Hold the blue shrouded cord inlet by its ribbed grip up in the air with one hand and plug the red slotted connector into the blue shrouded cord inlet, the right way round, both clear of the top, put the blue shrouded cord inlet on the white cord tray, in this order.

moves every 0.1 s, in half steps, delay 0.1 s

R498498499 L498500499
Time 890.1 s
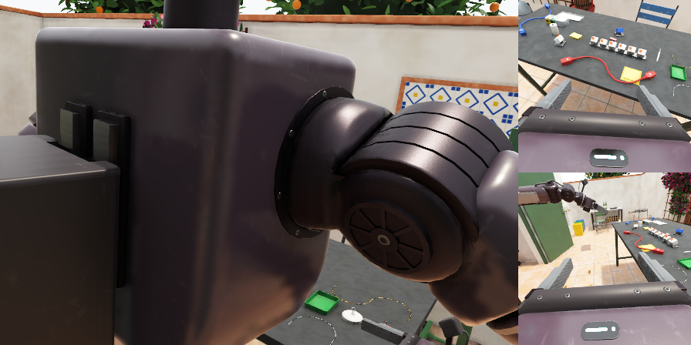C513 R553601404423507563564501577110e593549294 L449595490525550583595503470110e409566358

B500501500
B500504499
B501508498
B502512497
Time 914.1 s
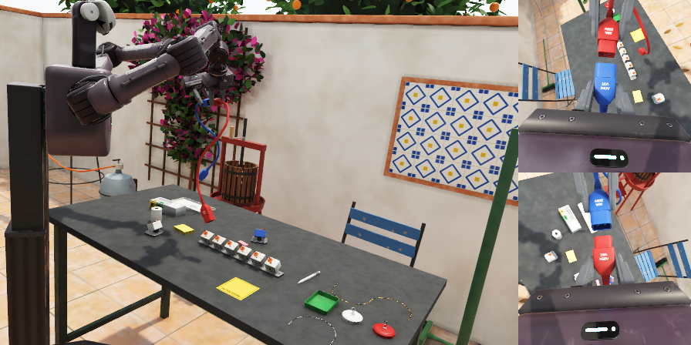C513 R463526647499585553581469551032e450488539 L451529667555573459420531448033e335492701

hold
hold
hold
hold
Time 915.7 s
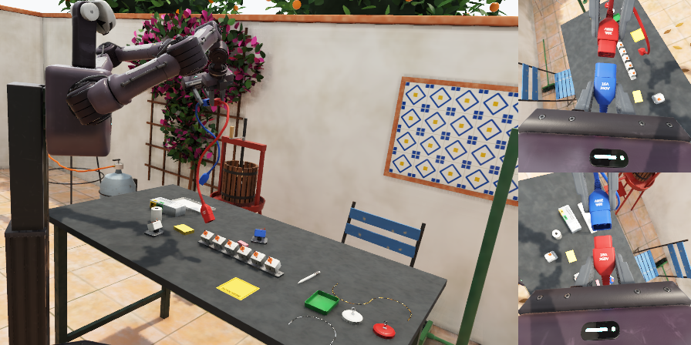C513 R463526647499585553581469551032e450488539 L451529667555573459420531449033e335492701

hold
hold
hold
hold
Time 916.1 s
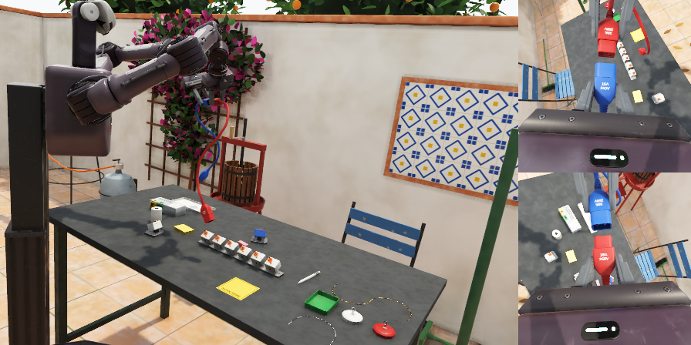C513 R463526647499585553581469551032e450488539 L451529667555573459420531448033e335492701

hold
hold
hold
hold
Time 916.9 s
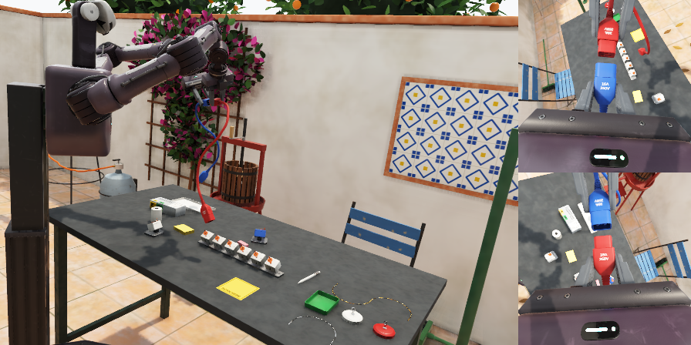C513 R463526647499585553581469551032e450488539 L451529667555573459420531448033e335492701

R490500511496494499500
R489500513
R490500509
R492500504
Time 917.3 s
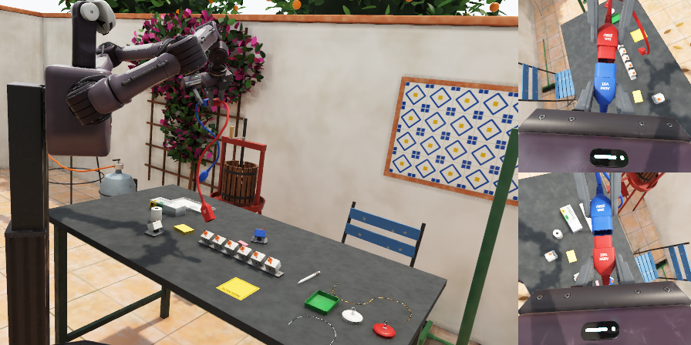C513 R461527650498586552579470554032e449487543 L451529667555573459420531448033e335492701

R494498500
R494498500
R495498502
R492500505
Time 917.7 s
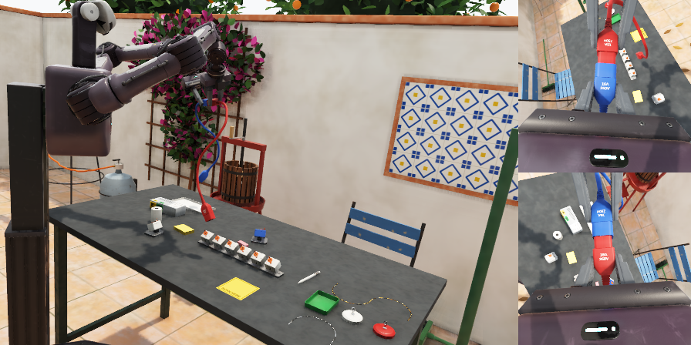C513 R460527651498585552579470553032e448487544 L451529666555573459420531449033e335491701

R491500507
R492498504 L497496497503500499500
R494498500
hold
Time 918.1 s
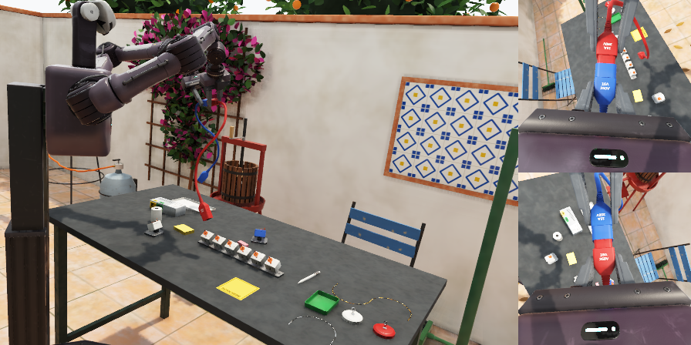C513 R460527653498586552579470553032e448487545 L451529667555573459420531448033e335491701

R497498497500498500500
hold
hold
hold
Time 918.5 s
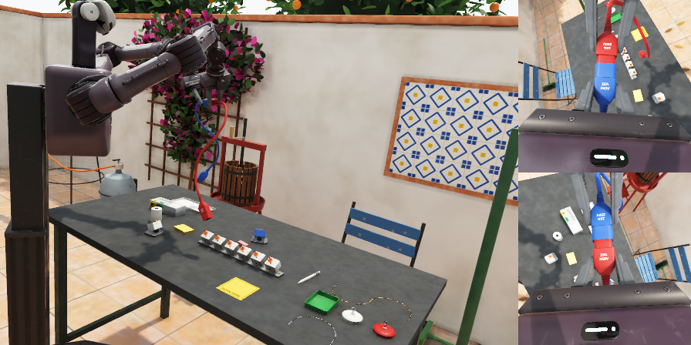C513 R460527653498586552579470554032e448487545 L451529667555573460420531448033e335491701

hold
R494498498
hold
hold
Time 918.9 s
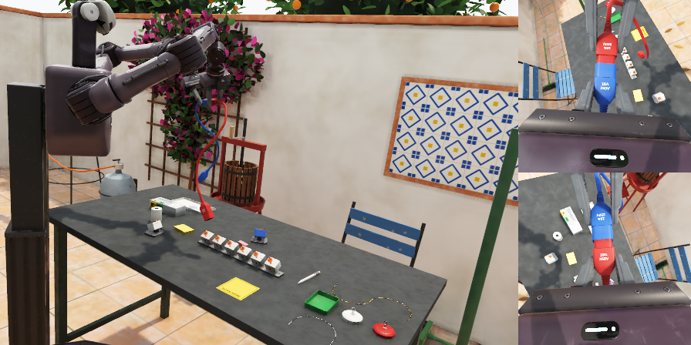C513 R460527653498586551579470554032e448486545 L451529667555573459420531448033e335491701

R492500504 L500496494
R488500510
R485500512 L501496492
R485500512502498501500 L502494488
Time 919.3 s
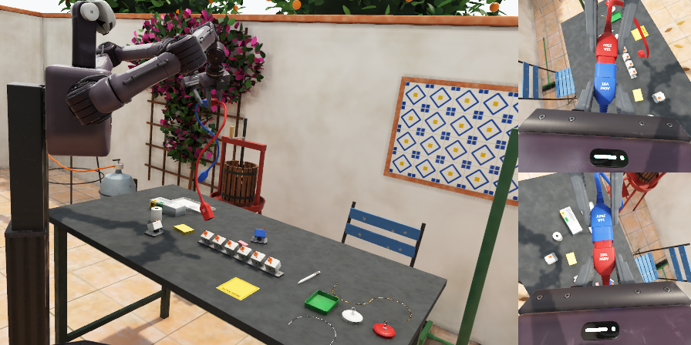C513 R459527654498586551579470553032e447486547 L451529667555573460420531448033e335491701

R488500510 L504494484499502497500
R486498510504496501500 L505494481
R485500512 L506492477
R482500515504496501500 L507494475499504497500
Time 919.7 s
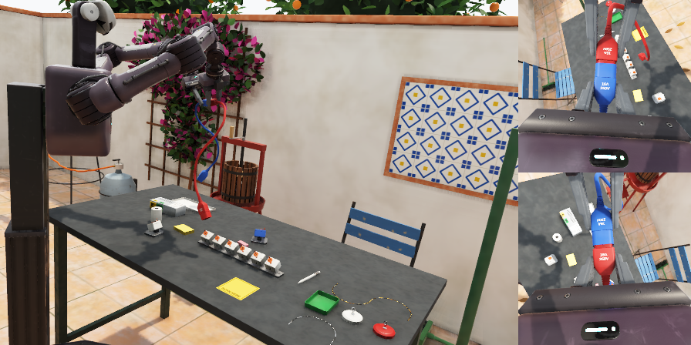C513 R459527655498586552579470553032e448487547 L451529667555573460421531448033e335491701

R479500518 L507492475
R478500520506496502500 L508492473498506495500
hold
R479500516
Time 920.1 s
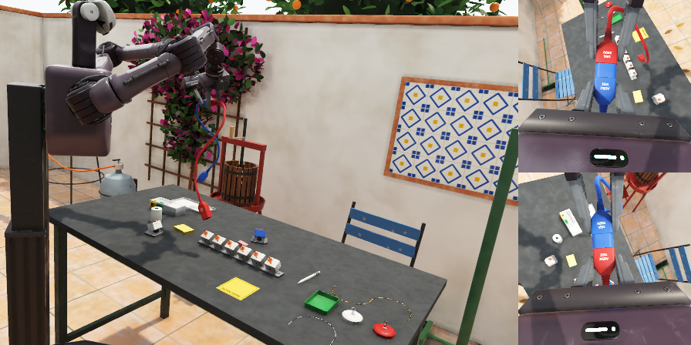C513 R459528655498586552580470553032e448487547 L452529667555573459420531448033e336491701

hold
hold
hold
hold
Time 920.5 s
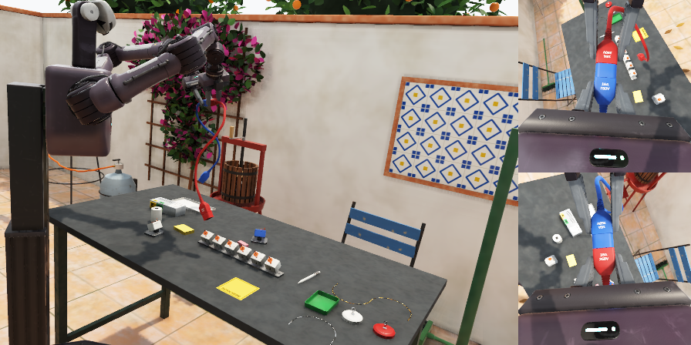C513 R458527655498585552580470553032e448487547 L451529667555573459420531448033e336491701

hold
hold
hold
hold
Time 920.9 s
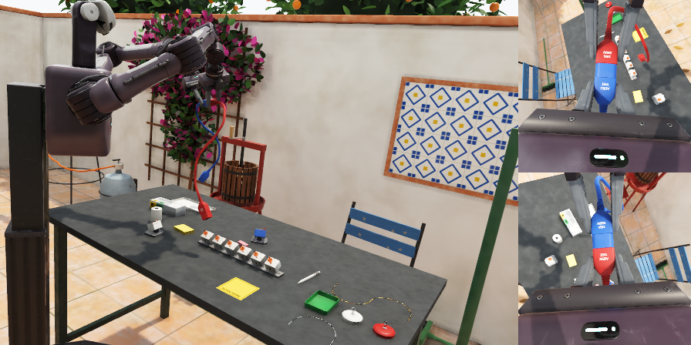C513 R458527655498586552580470553032e448487547 L451529667555573459420531448033e336491701

hold
hold
hold
R483500511504496501500 L502494482499504497500
R488500504502496501500 L498496487501502498500
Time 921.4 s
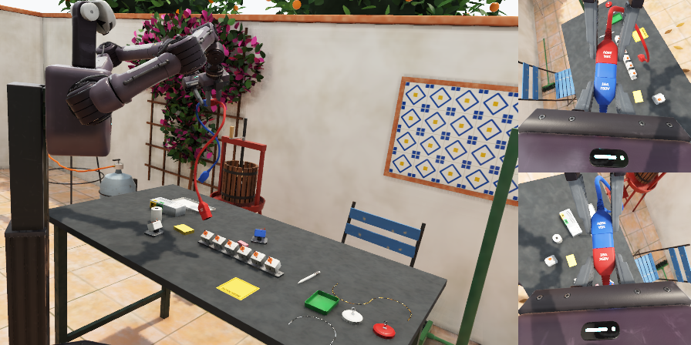C513 R458527655498585552580470553032e448487547 L451529667555573459420531448033e336491701

R492500497500496500500 L496498492
R497500490 L495498496503502499500
R503498486
R506498483
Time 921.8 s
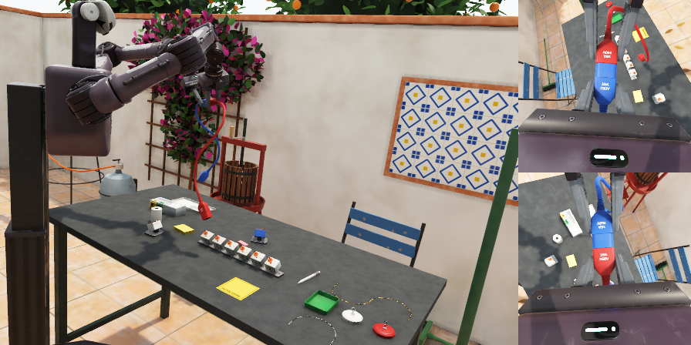C513 R458527655498585552579469553032e448487546 L451529666555573460421531448033e335491701

R506498485498498499500
hold
hold
hold
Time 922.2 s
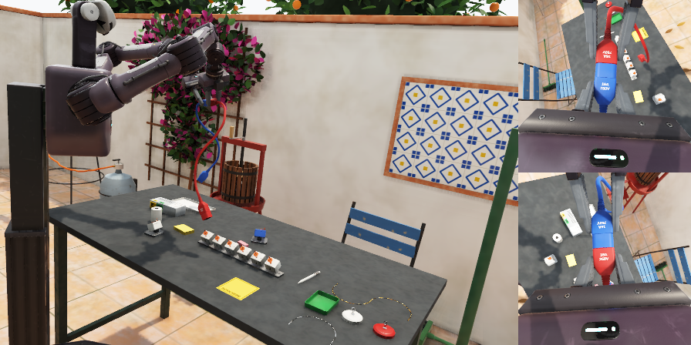C513 R458527655497585552579469554032e448487546 L451529666555573459420531448033e335491701

hold
hold
hold
hold
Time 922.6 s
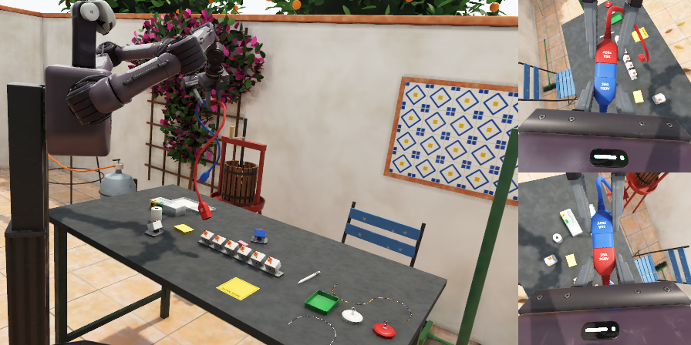C513 R458527655497585552579469554032e448487546 L451529666555573459420531448033e335491701

hold
hold
hold
hold
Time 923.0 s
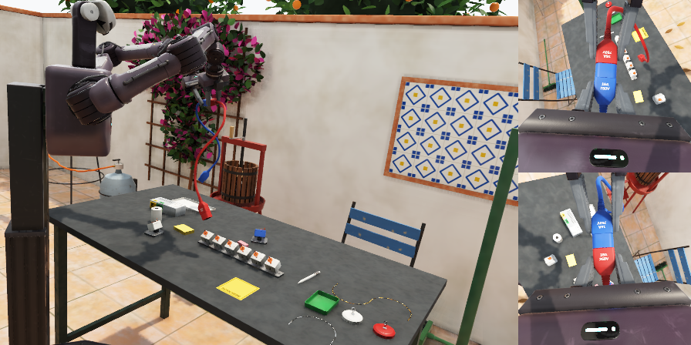C513 R458527655497585552579469554032e448487546 L451529666555573459420531448033e335491701

hold
R501498492500500500540
R499500496500500500540
R499498496498500499540
R499494491498500499540
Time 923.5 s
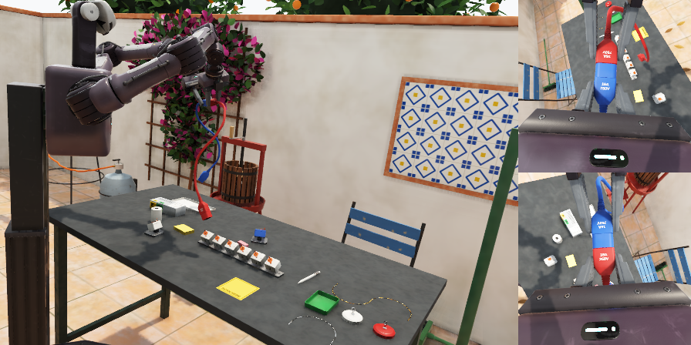C513 R458528655498585552579469553042e448487546 L451529667555573460420531449033e335491701

R497476480500500500532
R500454464e485470477
R507444445502504501500e483466460
R514444428504510501500e488476440
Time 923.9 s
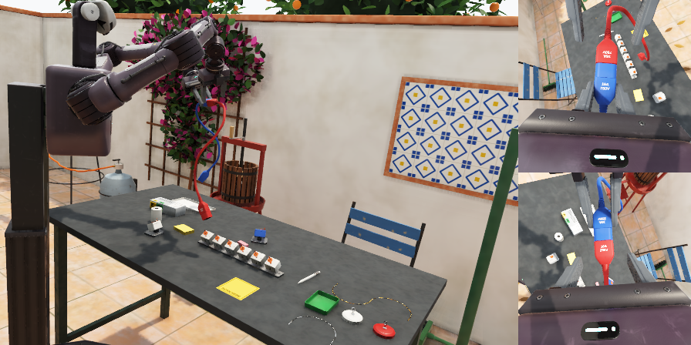C513 R459519648498585553580469552074e446482540 L451529667555573460420531449033e335491701

R523462415508516503500e497492420
R527482416509518503500e506510415
R517494447508512503500
R504498482 Le501486492
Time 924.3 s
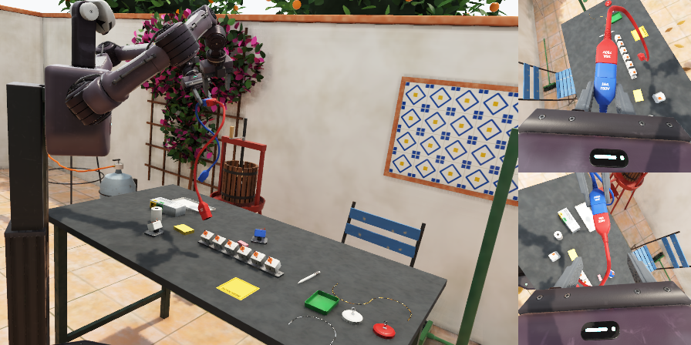C513 R464514632503581558586468541074e446482523 L451529666555573460420532449033e335491701

R497500501 Le497478486
R506502479502506501500 L492500516498494499500
R523504438508516503500 L486504531497484497500
R532506414511522504500 L484506543495476496500
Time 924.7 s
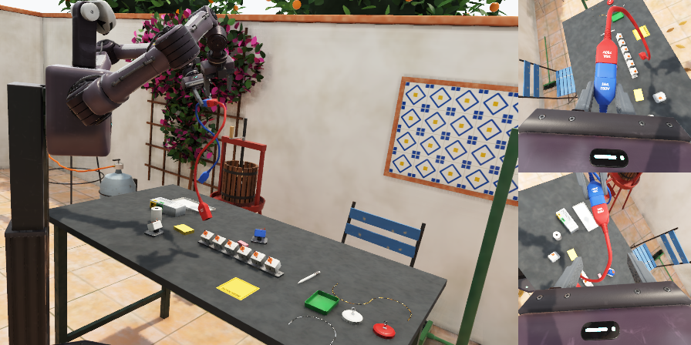C513 R467515627506580560588468535074e446485516 L450530671557573462423531444033e332490700

R533506410512524507500 L483508553495470496500
R530506424511520506500 L481510563496466494500
R524506441508516503500 L479512569496464494500
R513504464504512501500 L478514573493464495500
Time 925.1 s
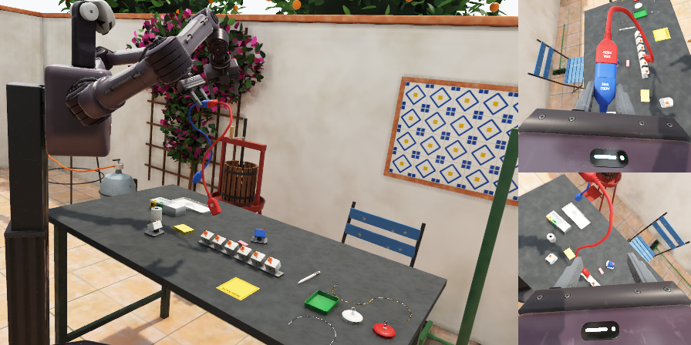C513 R474516610513575565594469518074e445494499 L446533684568569475441531426033e323501703

L478514571493466495500
R498500499500500500500 L478512571496466494500
L479512569496464494500
R498498495 L478512565495464496500
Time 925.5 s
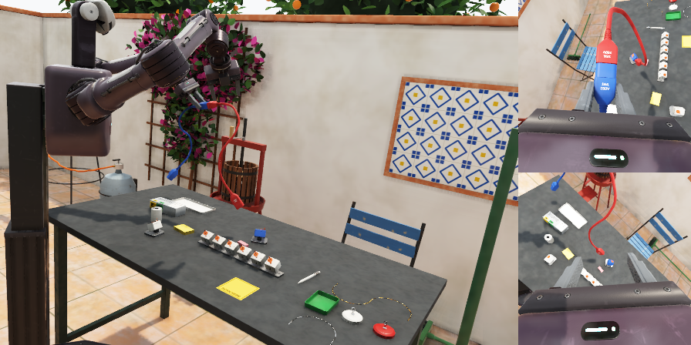C513 R475517609514575565594470516074e445495498 L442536701575566491465529411033e318514706

L477514564495464496500
L476526566493466495500
L476546566492466497500
L479568558493470502500e497566497
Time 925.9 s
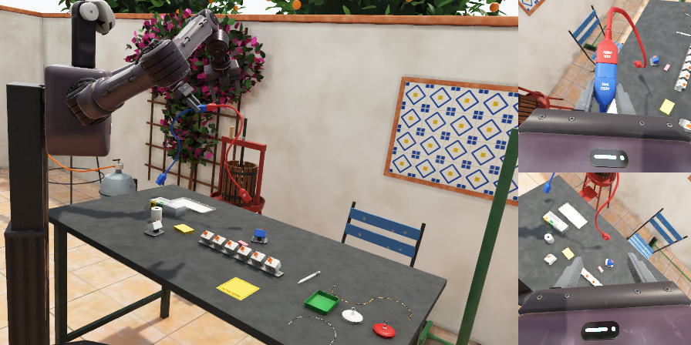C513 R475516608514575565594469516074e445495498 L437543716576564508490524404033e318531706

L482584543494478504500
L487596523493484506500
L493598508493490506500
L494600500493496506500
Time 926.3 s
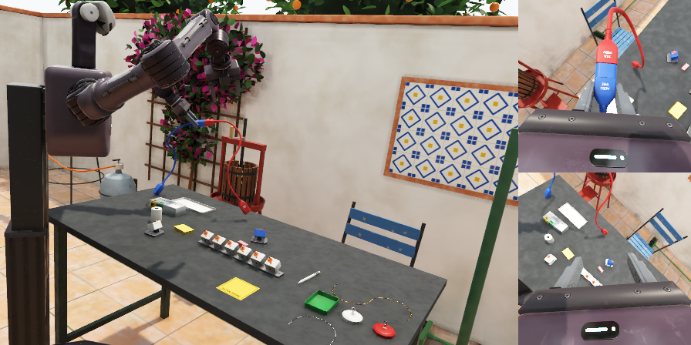C513 R475516609514575565594470516074e445495498 L435565723572568514502519402033e317544704

L495602496493498508500
L495602496493498508500
L495602496493500508500
L495602496493500508500
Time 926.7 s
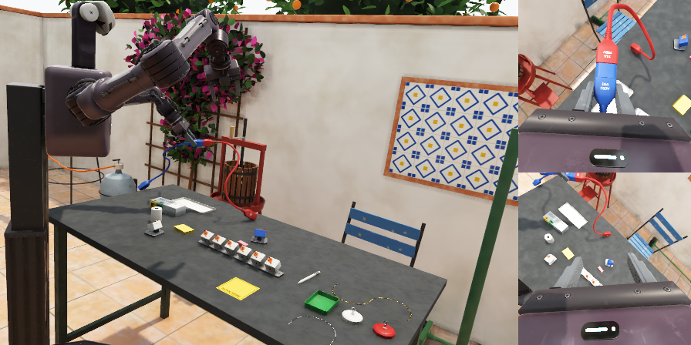C513 R475516609514575565594469516074e445495498 L434589723567574511501513401033e316549702

L496600494493498508500
L496598494495498509500
L494600493495500509500e519540490
L494600493493500506500
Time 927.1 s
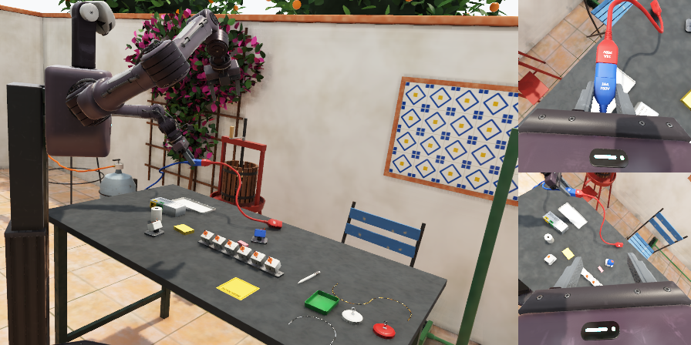C513 R475516609514575565594469516074e445495498 L434612723561579507501508400033e318554702

L496600494493498506500
L496594494493498508500
L498584495493500508500
L498568495496500505500
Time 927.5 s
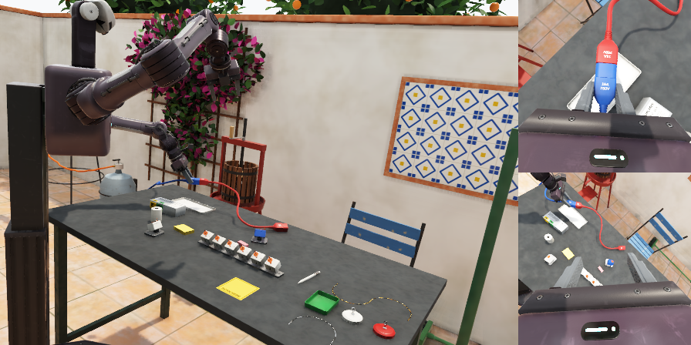C513 R475516609514575565594469516074e445495498 L433634722556583503502502400033e323564698

L498554495497500503500
L495532496499500504500
L497510497
hold
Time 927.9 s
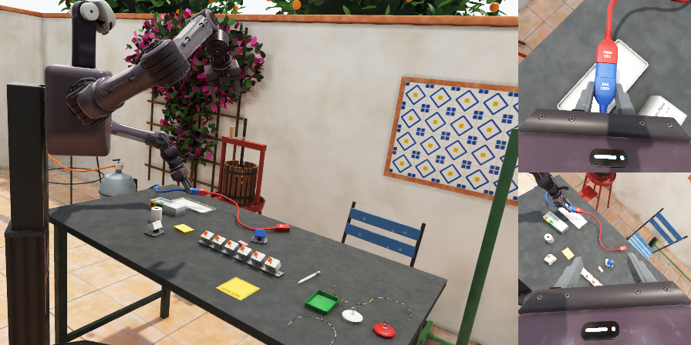C513 R475516609514575565594469516074e445495498 L433643722554584502502501400033e326567697

hold
L499496497498500499500
hold
hold
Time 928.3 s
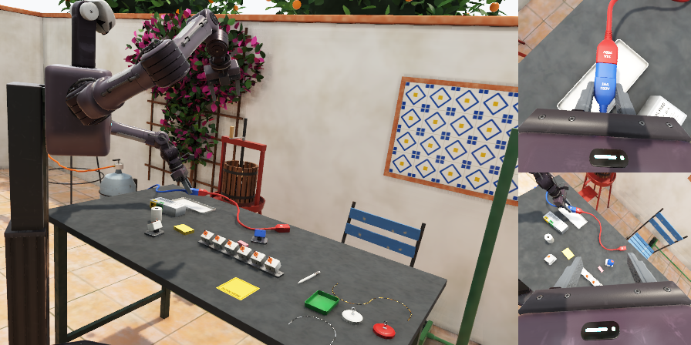C513 R475516609514575565594469516074e445495498 L433643722554584501502500400033e326567697

R498498493
hold
hold
hold
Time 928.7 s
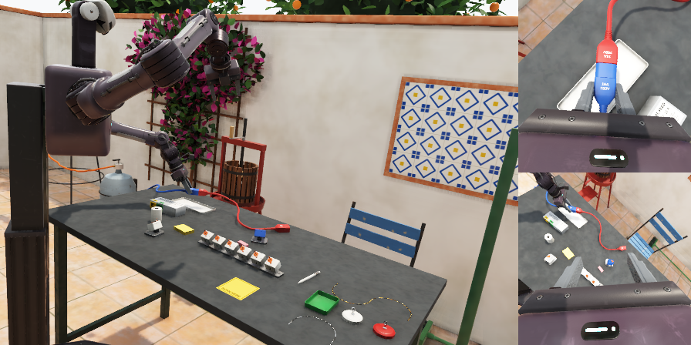C513 R475516608514575565594469516074e445495497 L433643722554584501502500400033e326567697

L497500497
L499514496
L500528494501500498500
L500536494
L499542496
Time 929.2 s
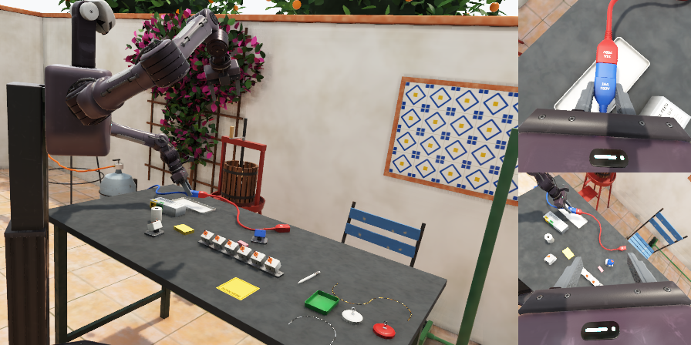C513 R475516608514575565594469516074e445495498 L433648722555584501502500400033e327570696

L499538496501498498500e514528484
L499530496
L497522497
L499516497
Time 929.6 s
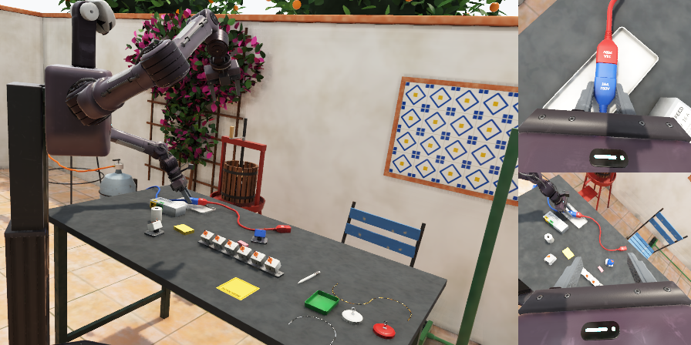C513 R475516608514575565594469516074e445495498 L434656721555583502503500400033e329574693

hold
hold
L498498499
hold
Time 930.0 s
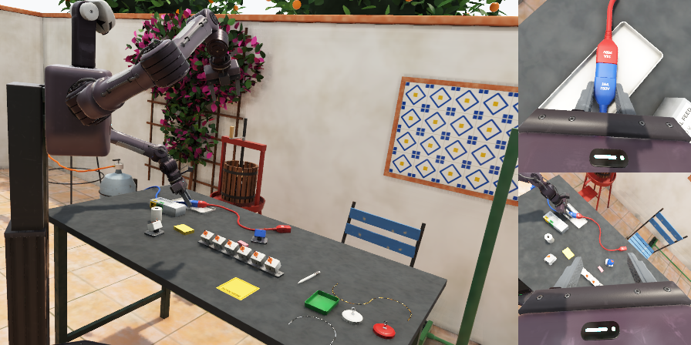C513 R475516608514575565594469516074e445495498 L434658721555584502503501400033e329574693

hold
L499498497500500500515
hold
hold
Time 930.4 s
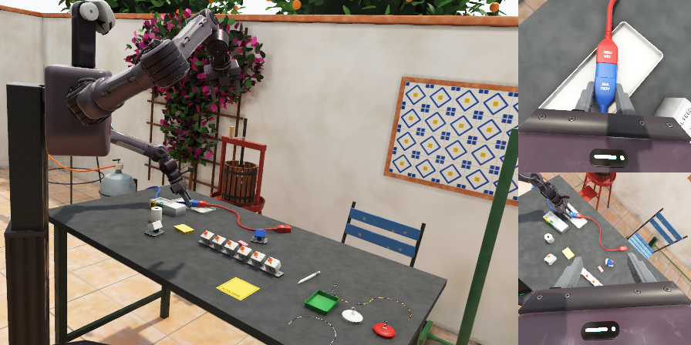C513 R475516608514575565594469516074e445495498 L434658721555584502503500400033e330574693

hold
hold
hold
L497494497
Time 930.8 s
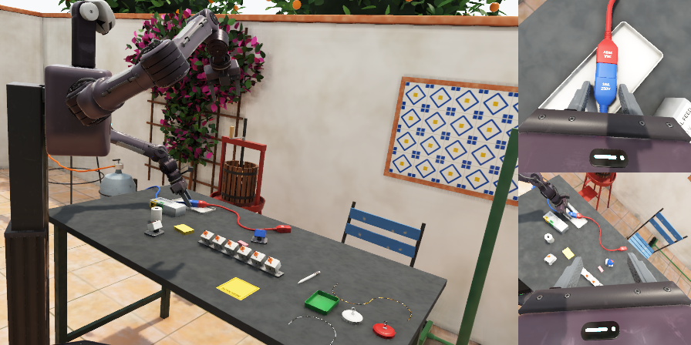C513 R475516608514575565594469516074e445495498 L434658721555584502503500400048e330574693

L494480498
L490464498
L486446497
L484430498500500500532
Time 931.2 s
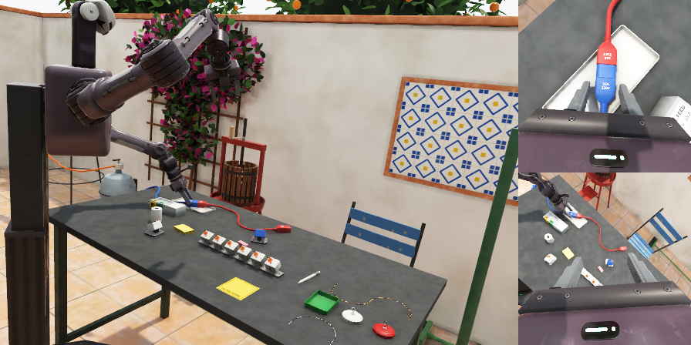C513 R475516608514575565594470516074e445495498 L432653721555584502503500400048e326570695

L482422498
L480418497
L482420498e479460516
L484428496e483464513
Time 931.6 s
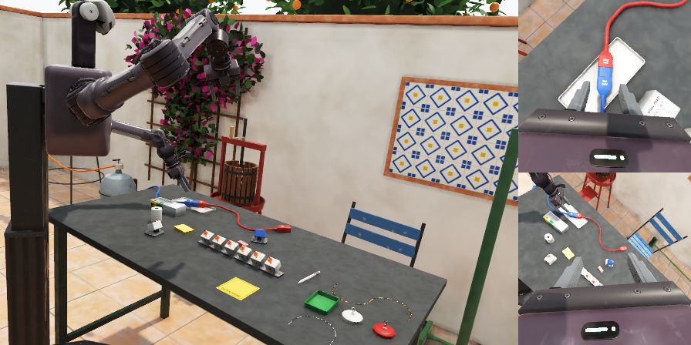C513 R475516608514575565594469516074e445495498 L429635721555583502503501400048e319560699

L484438496e488468510
L488450498
L492472497
hold
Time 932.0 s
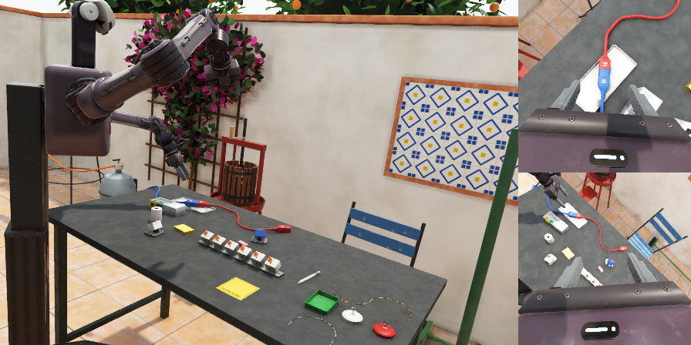C513 R475516608514575565594469516074e445495498 L426623721555583502503501400080e316554701

hold
hold
hold
hold
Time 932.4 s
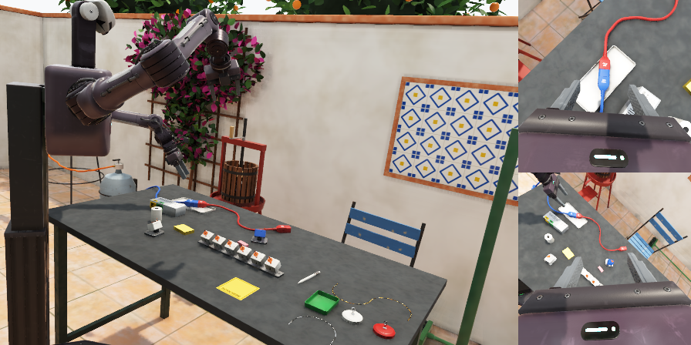C513 R475516608514575565594470516074e445495498 L426623721555584502503500400080e316554701

hold
hold
hold
hold
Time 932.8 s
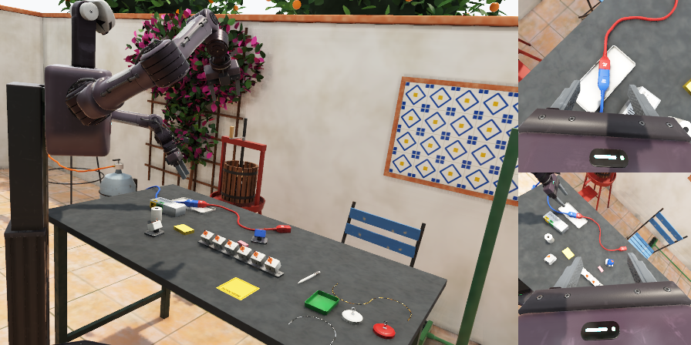C513 R475516608514575565594469516074e445495498 L426623721555583502503500400080e316554701

hold
hold
hold
hold
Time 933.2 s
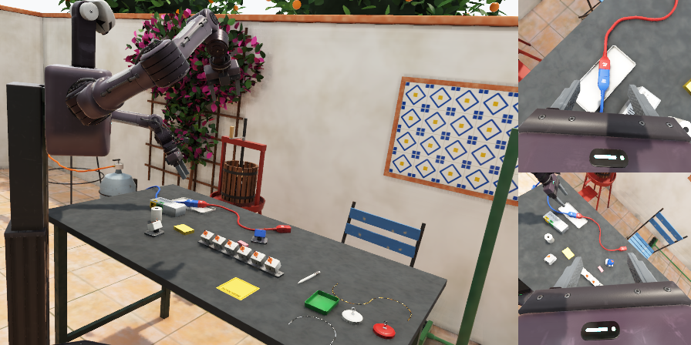C513 R475516608514575565594469516074e445495498 L426623721555584502503500400080e316554701

done
